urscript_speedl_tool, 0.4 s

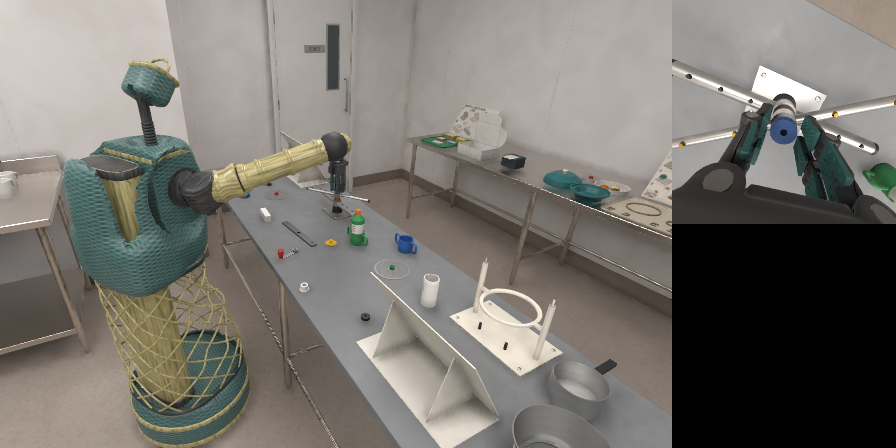R 14 786 1951, 0 100 0, 57 0 -82, 40. Base. Camera 930, 0 46 89, 100 -1 0

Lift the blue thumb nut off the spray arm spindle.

speedl(in_tool([0.001, 0.000, -0.001, 0.00, 0.00, 0.79]), a=5)
rq_move(203)
set_base([0.000, 0.000, 0.000])
